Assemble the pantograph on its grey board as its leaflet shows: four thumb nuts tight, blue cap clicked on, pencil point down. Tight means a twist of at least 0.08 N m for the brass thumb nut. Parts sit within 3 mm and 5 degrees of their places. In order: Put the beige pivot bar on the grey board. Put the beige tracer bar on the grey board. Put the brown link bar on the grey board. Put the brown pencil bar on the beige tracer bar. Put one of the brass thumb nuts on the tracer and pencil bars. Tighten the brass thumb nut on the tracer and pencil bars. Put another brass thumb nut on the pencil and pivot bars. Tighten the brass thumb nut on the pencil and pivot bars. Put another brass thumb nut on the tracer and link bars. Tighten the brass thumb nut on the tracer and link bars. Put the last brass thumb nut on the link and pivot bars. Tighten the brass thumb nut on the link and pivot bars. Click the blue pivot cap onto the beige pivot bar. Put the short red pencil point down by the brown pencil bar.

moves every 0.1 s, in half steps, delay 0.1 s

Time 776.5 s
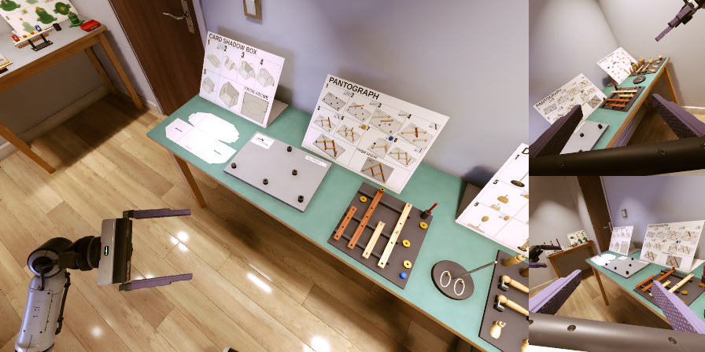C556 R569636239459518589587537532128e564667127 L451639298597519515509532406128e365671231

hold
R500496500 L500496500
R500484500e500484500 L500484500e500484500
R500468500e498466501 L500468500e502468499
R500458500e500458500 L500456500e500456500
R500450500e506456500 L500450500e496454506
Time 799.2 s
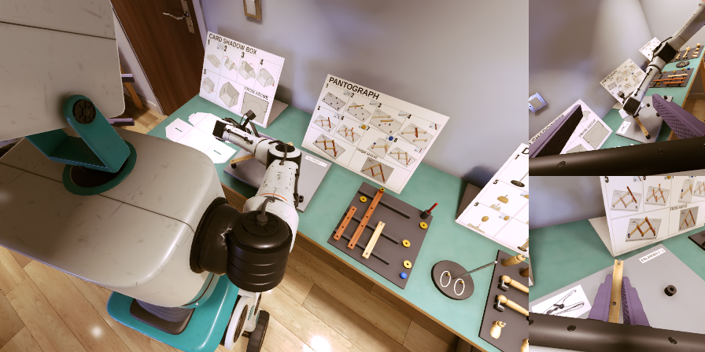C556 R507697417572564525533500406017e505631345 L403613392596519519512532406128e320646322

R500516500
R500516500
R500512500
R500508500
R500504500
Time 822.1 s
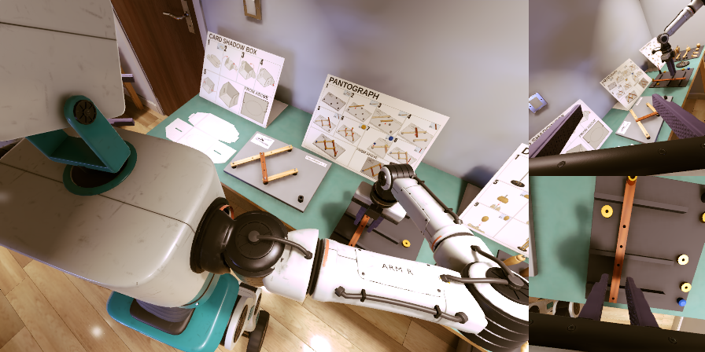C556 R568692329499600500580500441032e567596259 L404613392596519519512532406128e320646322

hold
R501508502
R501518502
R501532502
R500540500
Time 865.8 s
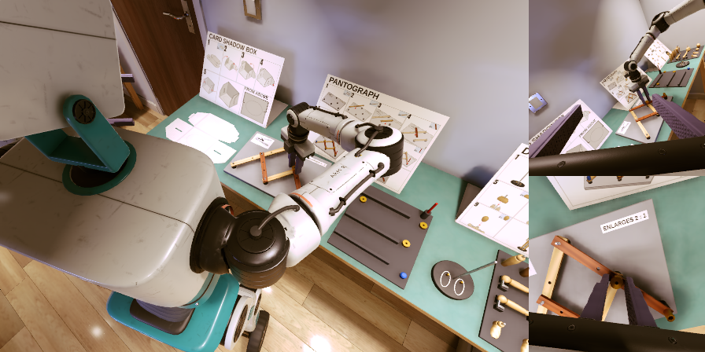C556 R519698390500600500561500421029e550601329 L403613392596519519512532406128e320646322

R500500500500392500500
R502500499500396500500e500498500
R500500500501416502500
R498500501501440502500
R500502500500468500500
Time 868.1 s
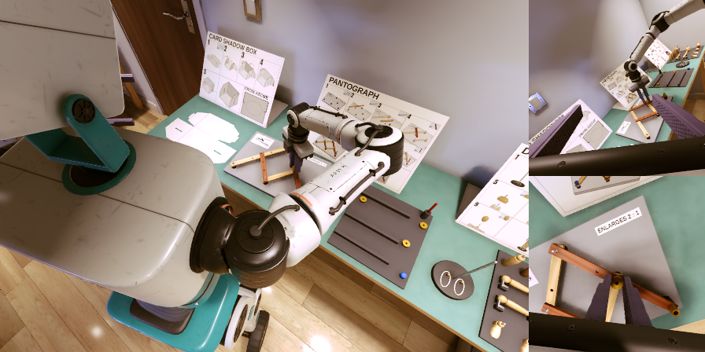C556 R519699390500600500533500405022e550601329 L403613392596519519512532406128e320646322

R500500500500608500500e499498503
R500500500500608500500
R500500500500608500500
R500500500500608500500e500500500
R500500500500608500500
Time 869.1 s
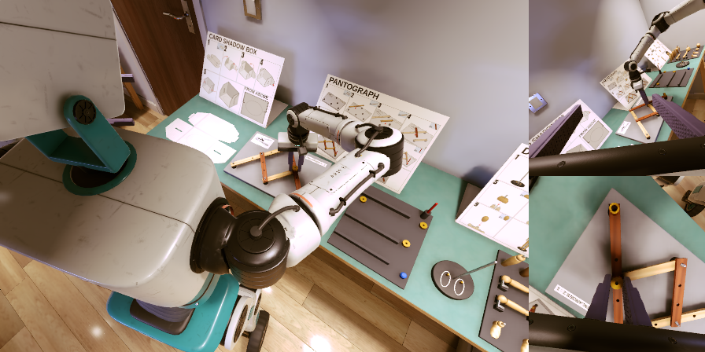C556 R519699390500600500404500528021e550601329 L403613392596519519512532406128e320646322

R500500500500608500500
R498500501501608502500e500502500
R498500501501604502500
R498500501500586500500
R500500500502564499500e502498499
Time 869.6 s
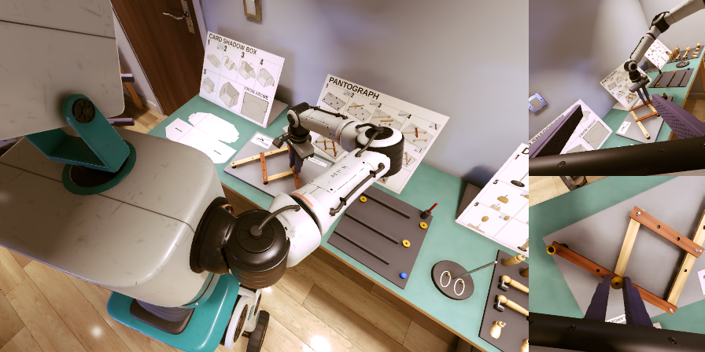C556 R519699390500600500464500593023e550601328 L404613391596519519512532406128e320646322

R500500500502534499500
R500500500500510500500
hold
hold
R500500500500500500510
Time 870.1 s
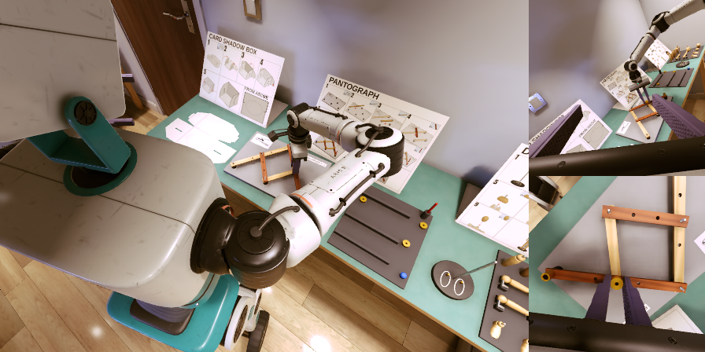C556 R519699390500600500493500600021e551601328 L403613392596519519512532406128e320646322

R500500500500500500509
hold
hold
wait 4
R500482500
R500466500
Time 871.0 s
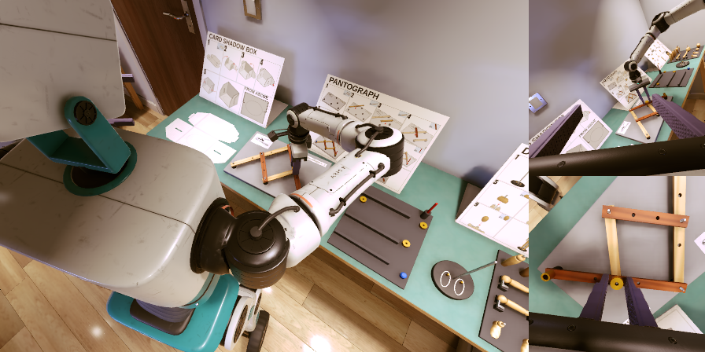C556 R519698390500600500493500600030e551601328 L403613392596519519512532406128e320646322

R502468499
R507482496500498500500
R522490489500492500500
R538494480500484500500
R559492468500474500500e530488457
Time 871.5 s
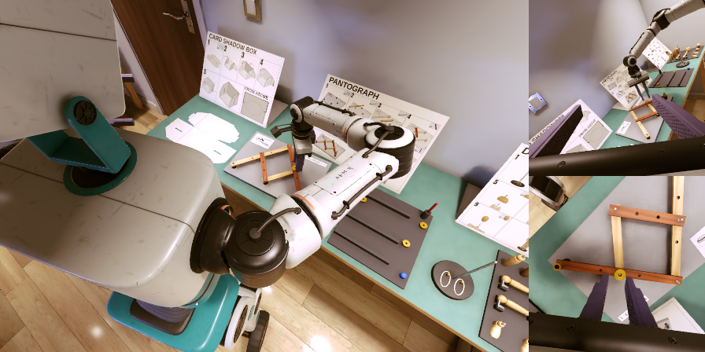C556 R523692388500600500488500599030e553598326 L403613392596519519512532406128e320646322

R577490459498468501500e535484447
R587490451498464501500
R593490449500460500500
R597488448500458500500
R598488446498458501500
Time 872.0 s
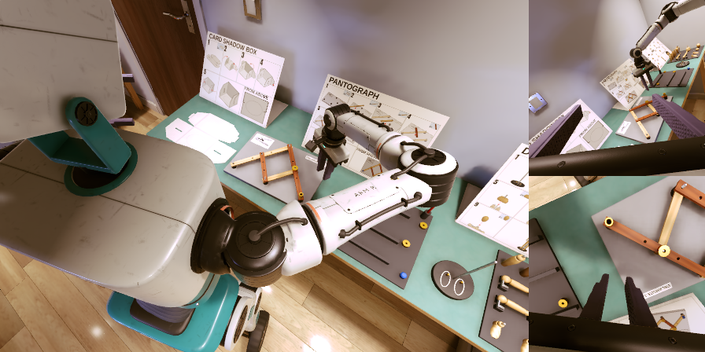C556 R546689375500600501456499590030e563595309 L403613392596519519512532406128e320646323

R597488448499460498500e520490437
R597488448499460498500e515490441
R597488448500458500500e511496444
R598490446498458501500e509500449
R597488448499458498500e507498456
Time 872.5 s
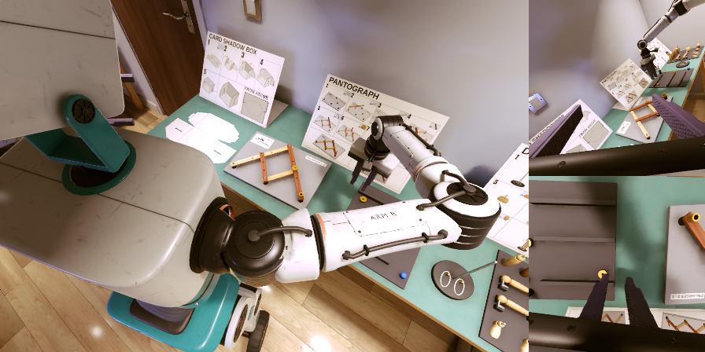C556 R573686361499600501425499566030e568594291 L403613391596519519512532406128e320646322

R597488448499458498500
R596488446499458498500
R596488446499460498500
R597488448499460498500
R597490448499458498500
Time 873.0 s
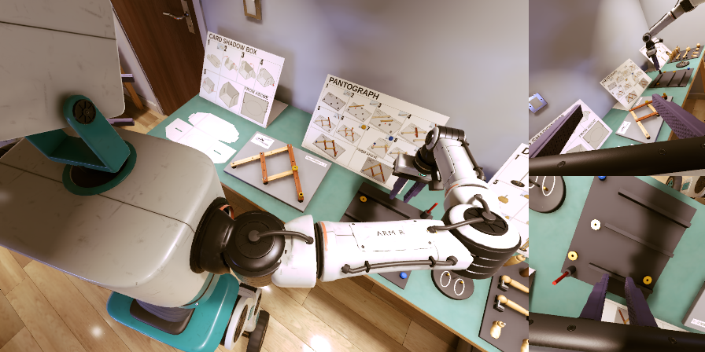C556 R600682346500600500405499531030e569594280 L403613391596519519512532406128e320646322

R590494452499460498500
R579502458499466498500
R559522468499474498500
R541544478499482498500e500514534
R524558488499490498500
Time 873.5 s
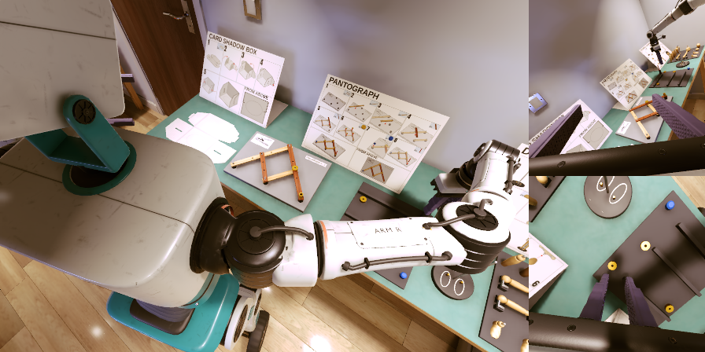C556 R621685334499600500400499501030e569597283 L403613391596519519512532406128e320646322

R510558497
R502548499
R502530499
R500514500
R500504500
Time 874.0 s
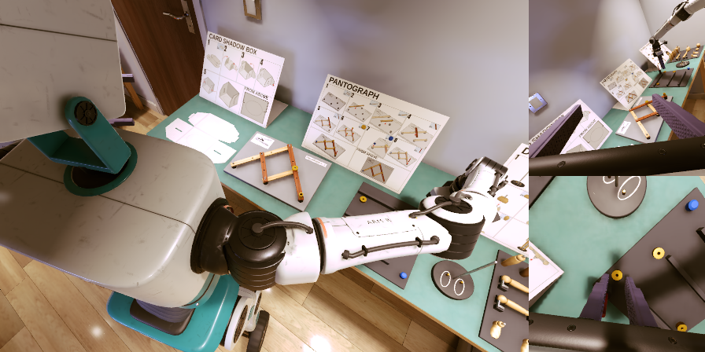C556 R623697333500600500400500498030e568603289 L404613392596519519512532406128e320646322

hold
hold
R500512500500498500500
R499524498500496500500
R498534501500496500500
R500536500500496500500
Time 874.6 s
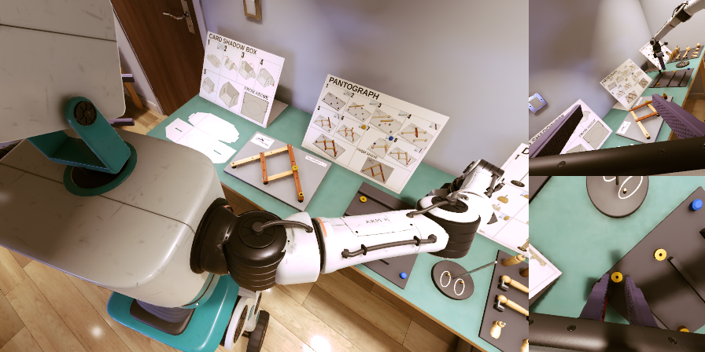C556 R623701333500600500400500496030e567605291 L403613392596519519512532406128e320646322

R500530500
R500522500500500500486
R500516500
R500512500
hold
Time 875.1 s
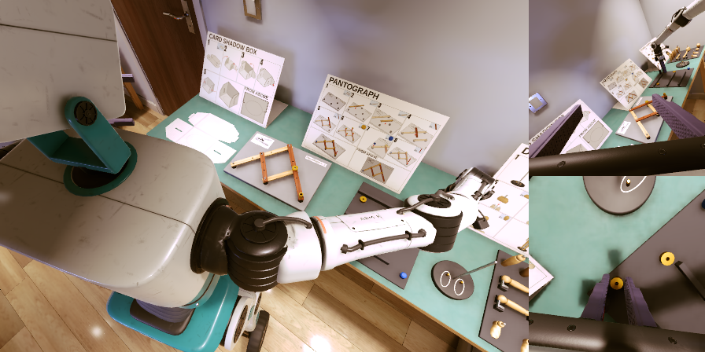C556 R623707333500600500400500495022e566610294 L403613391596519519512532406128e320646322

hold
R501506502500500500492
hold
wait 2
R500490500
R499474503500498500500
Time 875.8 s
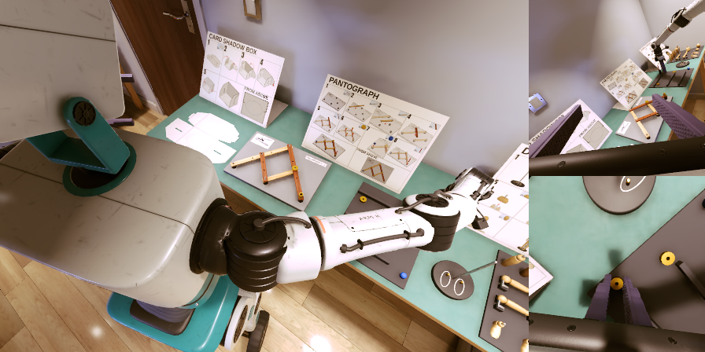C556 R623707333500600500400500495022e566609294 L403613392596519519512532406128e320646322

R493452504500496500500
R485444511500490500500
R467456523500478500500
R451476537501468502500e504474486
R432484551499456503500e502480499
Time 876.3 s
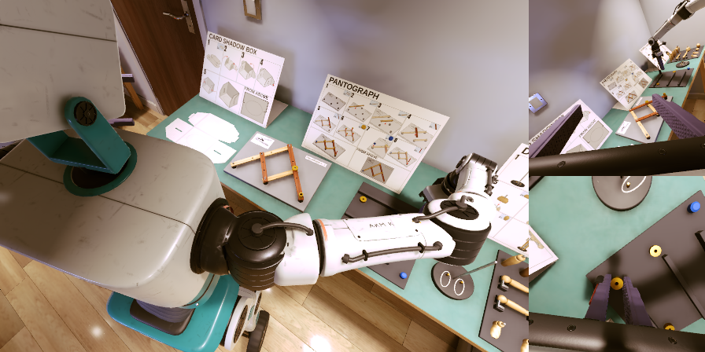C556 R616695338500600500402500479022e568600287 L404613391596519519512532406128e320646322

R419484562498448501500e501486504
R414484567500444500500e500486513
R413482568501442502500
R413484568501442502500
R413484568501444502500
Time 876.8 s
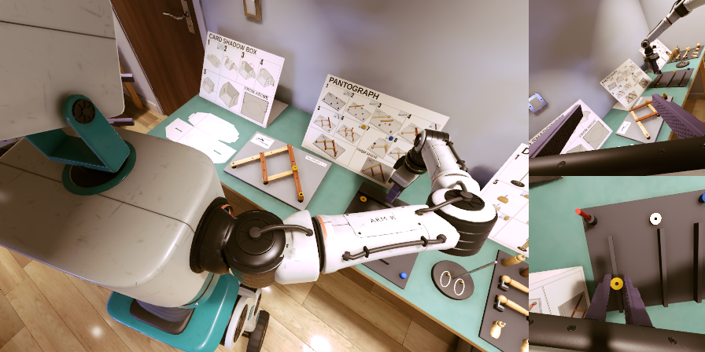C556 R595691355500600500424500435022e568597289 L403613391596519519512532406128e320646322

R411482568501444502500
R413482568500442500500
R413484568500442500500e486490555
R413484568501442502500e482490556
R413482568501442502500e478492564
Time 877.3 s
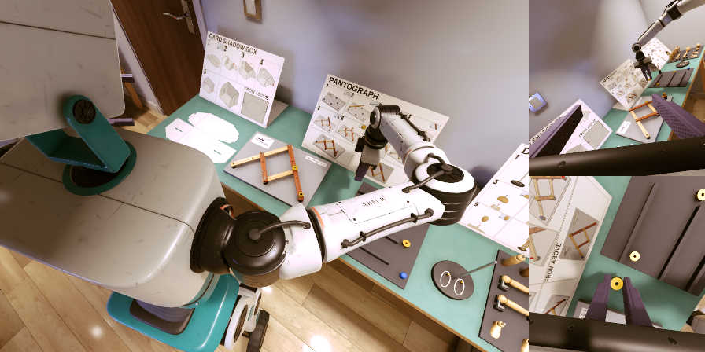C556 R570687374500600500470500405022e566596301 L404613392596519519512532406128e320646322

R413484568500444500500
R413484568500444500500
R413482568501442502500
R413482568503442501500
R411484568502444499500e452496566
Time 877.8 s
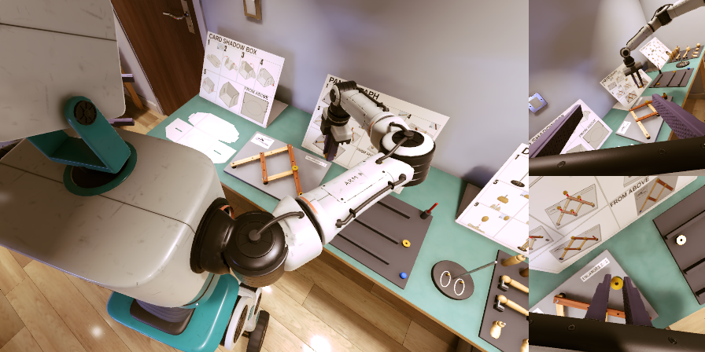C556 R546682393500600500526500403022e557595320 L404613392596519519512532406128e320646322

R413490568500444500500e442498569
R414496567500444500500e435504567
R419516562502446499500
R428534557502452499500
R445552545502464499500
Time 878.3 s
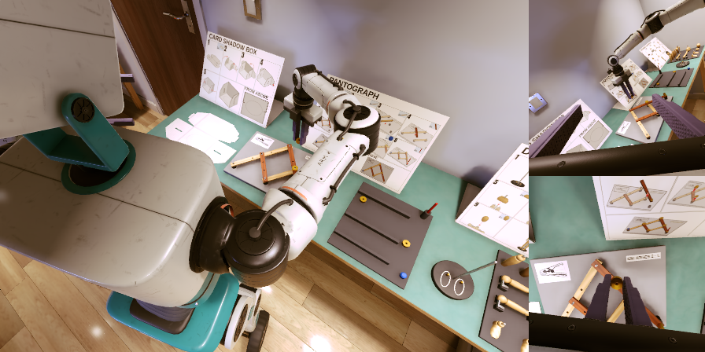C556 R522682411500600499572500430022e540596339 L403613392596519519512532406128e320645322

R462556531503474501500
R480546517503486501500
R494528506502496499500
R501514502
hold
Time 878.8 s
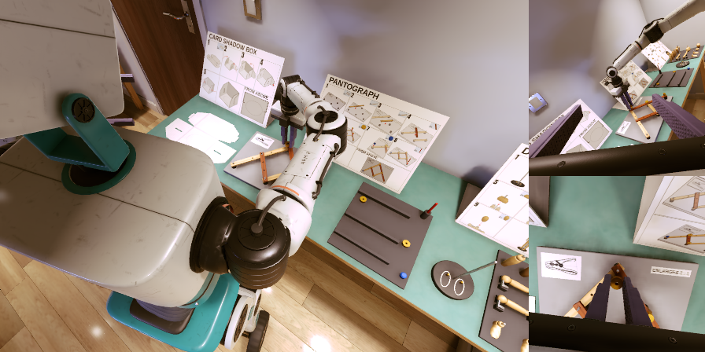C556 R514694417500600500582500443022e528605346 L403613392596519519512532406128e320646322

hold
hold
R503500501500492500500
R504502505500484500500
R505504509500476500500
R506504511500468500500
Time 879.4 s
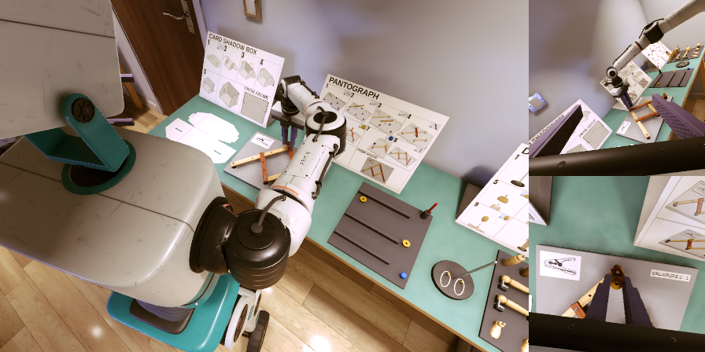C556 R515694417500600500586500448022e527606346 L403613391596519519512532406128e320646322

R506504511499468498500
R505504509499472498500
R504504507502480499500
R501504504502490499500
R501506502500496500500
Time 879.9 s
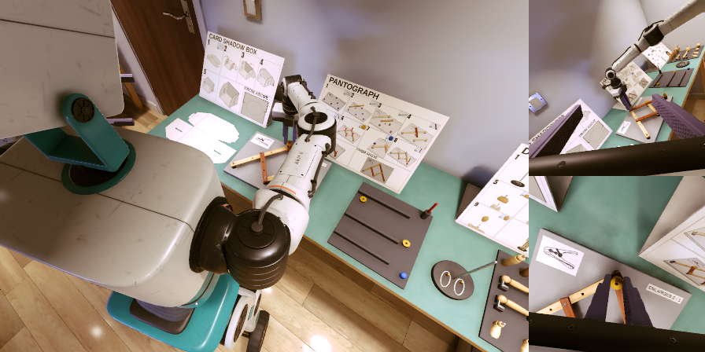C556 R516695420500600500596500473022e523608348 L403613392596519519512532406128e320646322

R500510500
R500510500
R500508500
hold
hold
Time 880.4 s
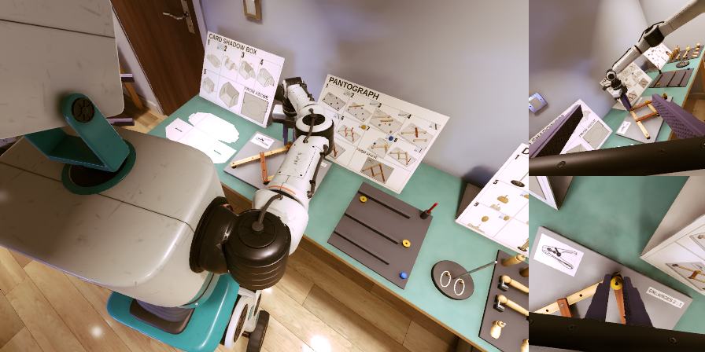C556 R516697420500600500597500474022e522609348 L403613391596519519512532406128e320646322

R502502499500520500500
R502502499500544500500e501496502
R502502499500572500500
R502502499500596500500
R502504499500606500500
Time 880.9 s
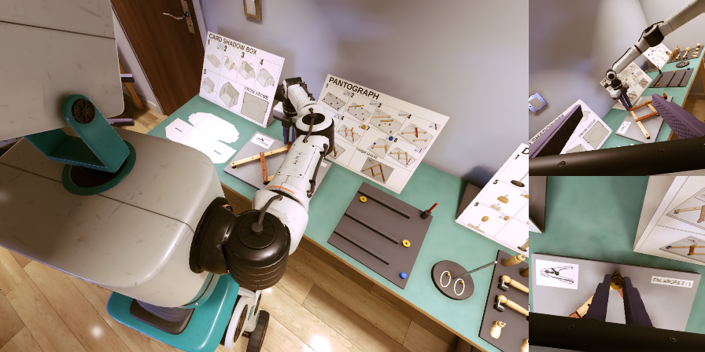C556 R516697420500600500571500429022e522609348 L403613391596519519512532406128e320646322

R502504499500606500500e499496503
R502504499500608500500
R500504500500608500500
R500504500500608500500
R500504500500608500500e498496501
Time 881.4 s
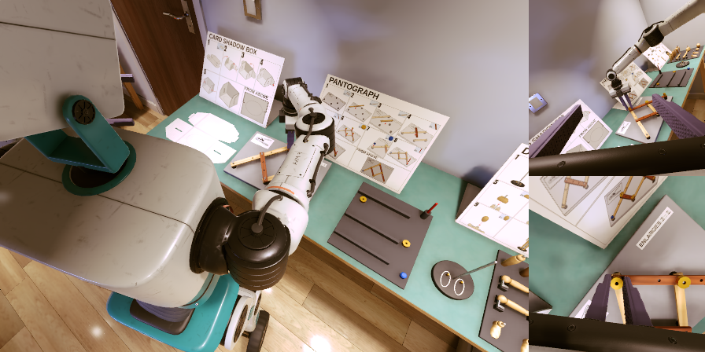C556 R517697420500600500485500401022e523608348 L403613391596519519512532406128e320646322

R500504500500608500500
R500504500500608500500
R500504500500608500500
R500504500500608500500
R500504500500608500500e499496503
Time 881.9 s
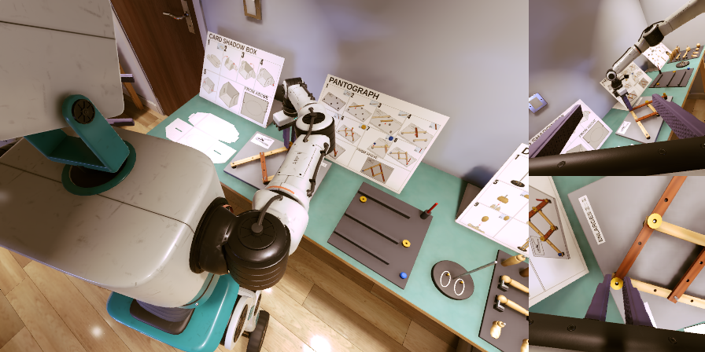C556 R516697419500600500407500463022e523608348 L403613391596519519512532406128e320646322

R500504500500608500500
R500504500500608500500
R501504502500608500500
R501504502500608500500e495496504
R501504502500608500500
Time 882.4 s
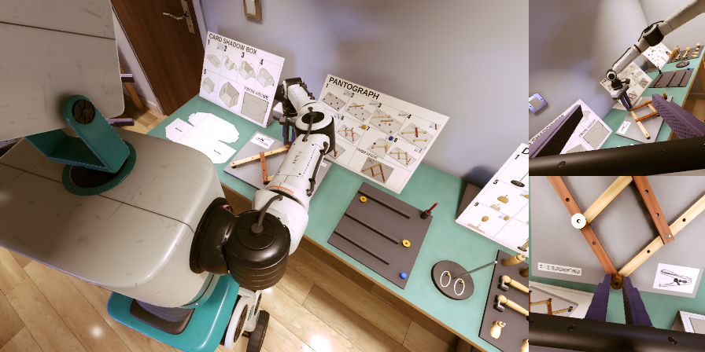C556 R516697420500600500422500562022e522608348 L403613391596519519512532406128e320646322

R501504502500606500500
R501504502502606499500
R501504502502608499500
R503504501500608500500e495496504
R503504501500608500500
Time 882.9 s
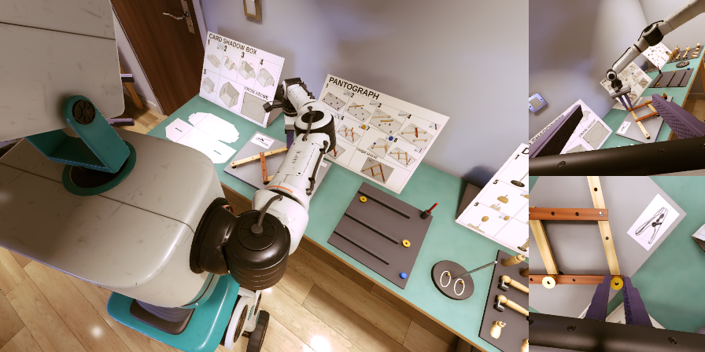C556 R516697420500600500514500599022e523607348 L403613391596519519512532406128e320646322

R503504501500604500510
R503504501500586500507
R502504499500560500500
R502504499500532500500
hold
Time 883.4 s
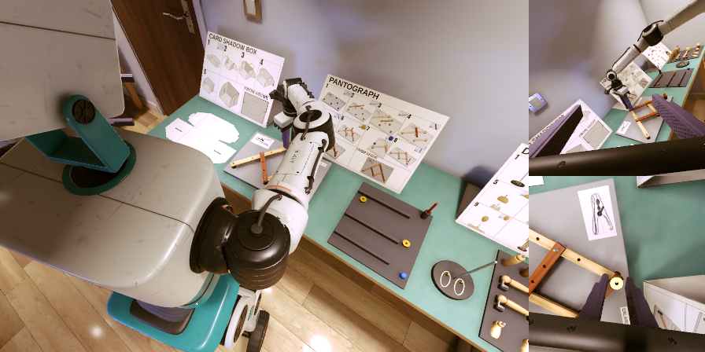C556 R516698420500600500580500560029e522607349 L404613392596519519512532406128e320646322

hold
hold
hold
R500500500500468500500
R500500500500434500500e498496501
R500500500500412500500
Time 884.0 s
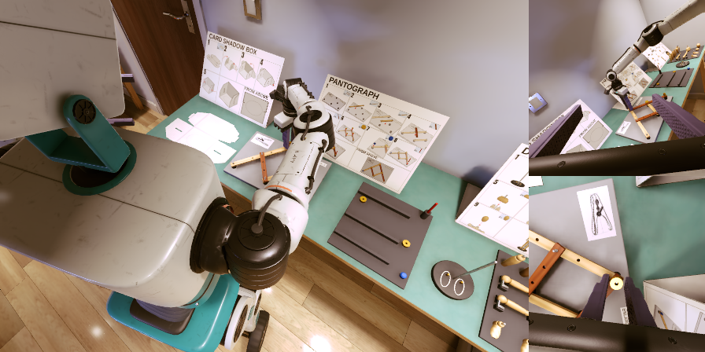C556 R516698420500600500574500567029e522607349 L403613392596519519512532406128e320646322

R499498503500398500500
R500500500500394500500
R500502500500392500500
R500502500500392500500e499498498
R500500500500392500500
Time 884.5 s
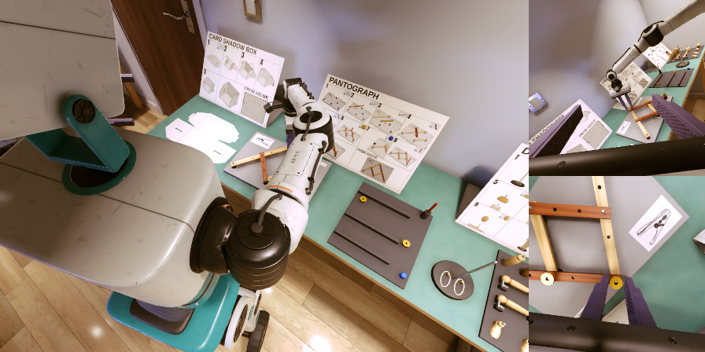C556 R516698420500600500478500597029e522608349 L403613391596519519512532406128e320646322

R500498500500392500500
R499500498500392500500
R500500500500392500500e498498501
R500500500500392500500
R501498502500392500500
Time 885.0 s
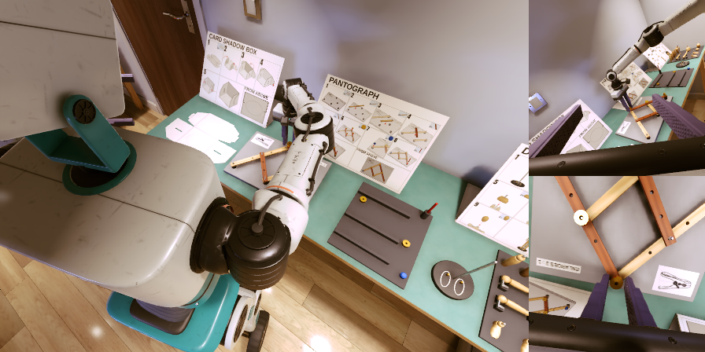C556 R516698420500600500408500539029e522608349 L404613391596519519512532406128e320646322

R502500499500392500500
R500502500500394500500
R500502500500394500500e499496498
R498500501500392500500
R500498500500392500500
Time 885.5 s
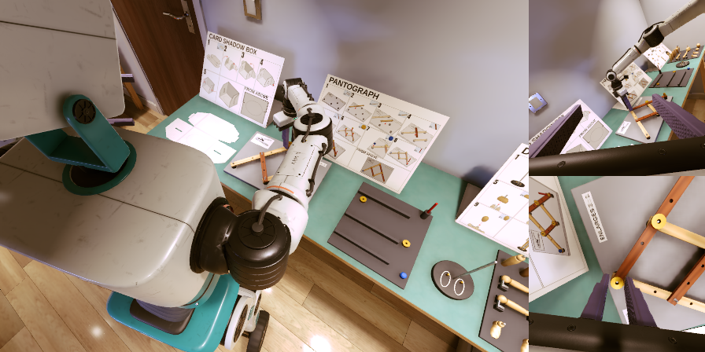C556 R516698420500600500426500433029e521608349 L403613392596519519512532406128e320646322

R500500500500392500500
R502502499502392499500
R500502500500392500500e501496497
R500500500500392500500
R501498502500392500500
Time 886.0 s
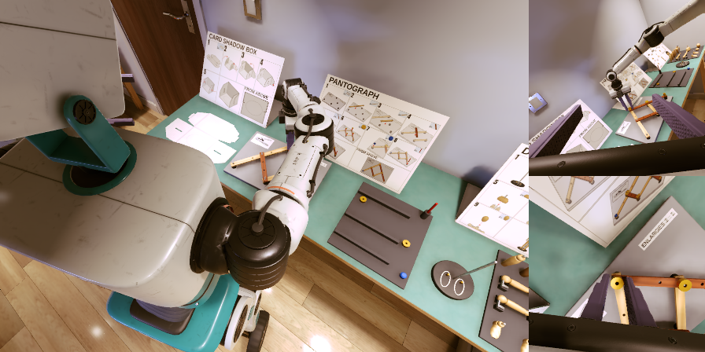C556 R516698420500600500511500401029e522609348 L404613391596519519512532406128e320646322

R500500500500392500500
R500500500500392500500e501498497
R500500500500396500488
R500500500500416500500
R500502500500440500500
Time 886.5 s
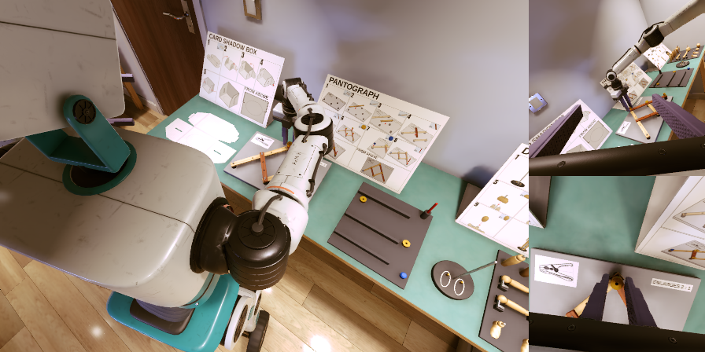C556 R516698420500600500591500458029e522609348 L403613392596519519512532406128e320646322

R500500500500468500500
R500500500500494500500
R500500500500518500492
R500500500500542500492
R500500500500572500500e500492500
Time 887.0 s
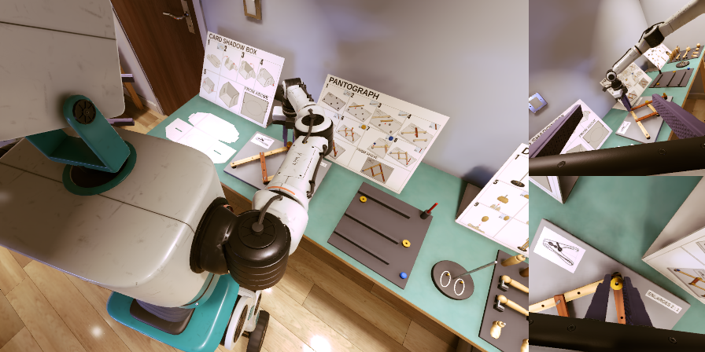C556 R516698420500600500598500480022e522610348 L403613392596519519512532406128e320646322

R500500500500596500500
R500500500500604500500
R500500500500608500500
R500500500500608500500
R500500500500608500500e500494500
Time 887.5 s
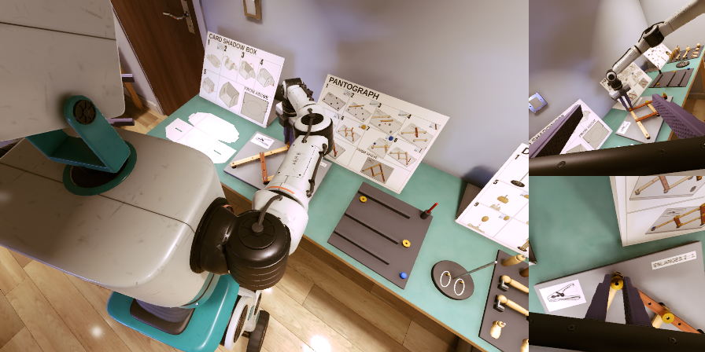C556 R516698420500600500547500412022e522609348 L403613392596519519512532406128e320646322

R500500500500608500500
R500500500500608500500
R499500503500608500500
R499500503500608500500e496496499
R501500502502608499500
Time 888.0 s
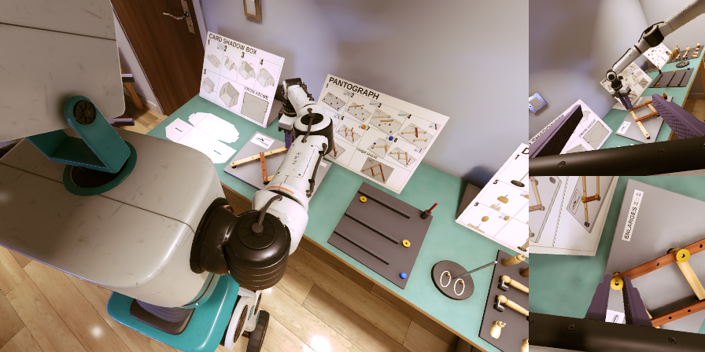C556 R516698420500600499447499415022e521609348 L404613391596519519512532406128e320646322

R501500502502608499500
R501500502500608500500
R501500502500608500500e497494503
R501500502502608499500
R501500502502608499500
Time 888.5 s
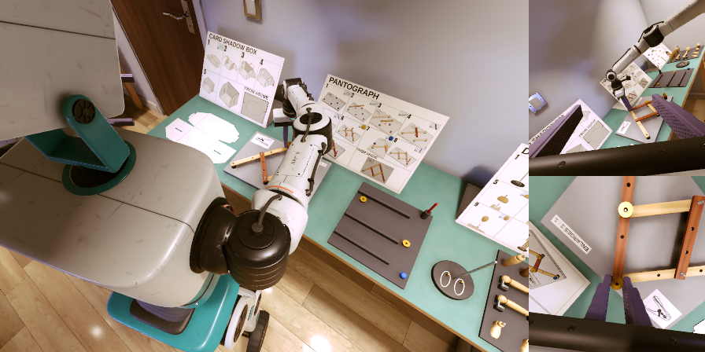C556 R516698420500600499400500503022e521608349 L403613391596519519512532406128e320646322

R501500502500608500500
R501500502500608500500
R501500502502608499500e501494504
R501500502502608499500
R501500502500608500500
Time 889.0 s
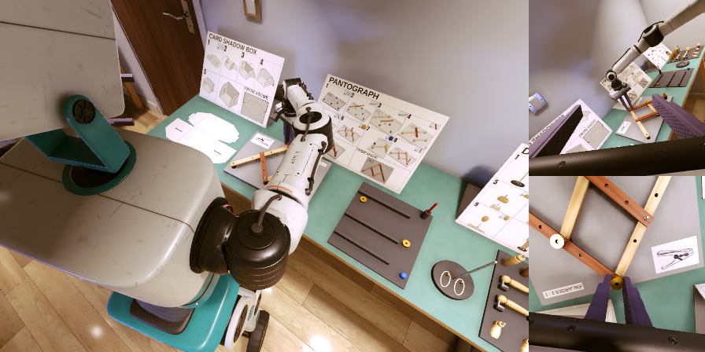C556 R516698420500600500452500588022e521608349 L403613391596519519512532406128e320646322

R501500502500608500500
R503500501502606499500e504492501
R503500501502604499510
R503500501500586500507
R501500502500560500500
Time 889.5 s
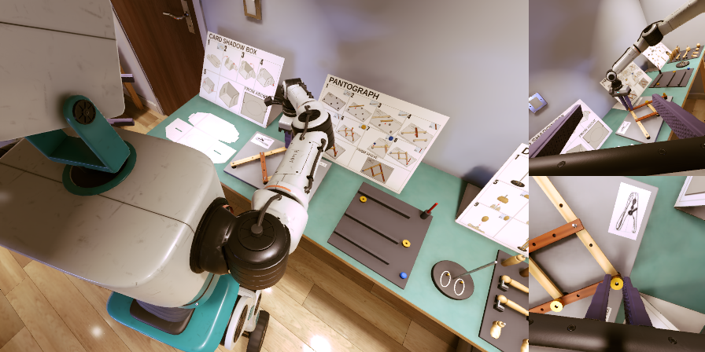C556 R516698420500600500551500586022e521607349 L403613391596519519512532406128e320646322

R500500500502532499500
hold
R500502500
hold
hold
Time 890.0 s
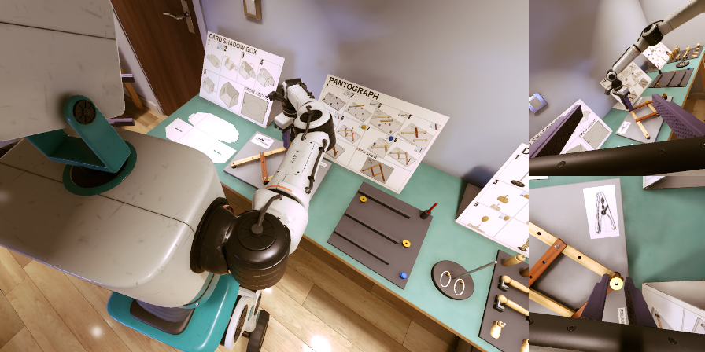C556 R516698420500600501573499568029e522607349 L404613391596519519512532406128e320646322

hold
R500500500500466500500
R500500500500432500500
R502500499500412500500e499498503
R500500500500398500500
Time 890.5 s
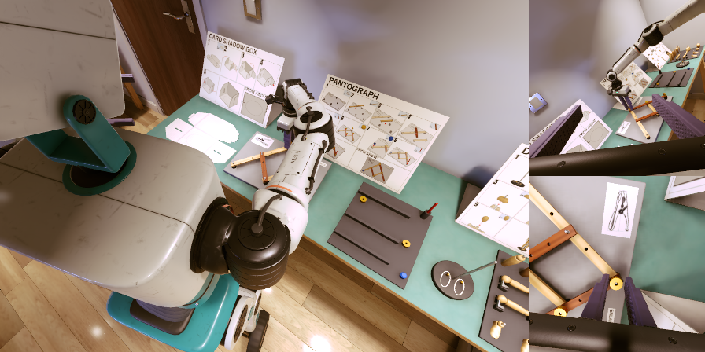C556 R516698420500600500546500589029e522607349 L403613392596519519512532406128e320646322

R500498500500392500500
R499500498500392500500
R500500500500392500500
R500500500499392498500e496498501
R500500500499392498500
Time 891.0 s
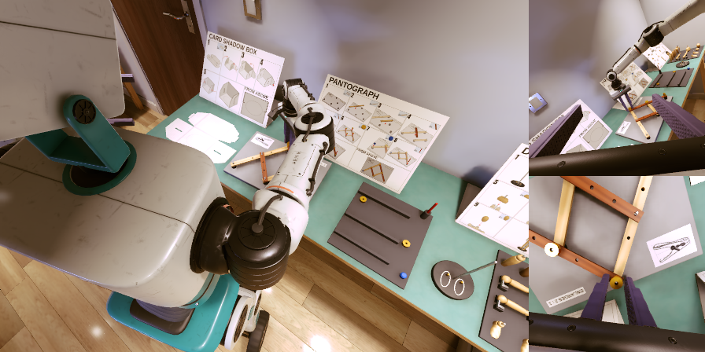C556 R516698420500600500438500579029e522608349 L404613392596519519512532406128e320646322

R500500500500392500500
R500502500498392501500
R502500499500394500500e499498503
R500500500500392500500
R500498500500392500500
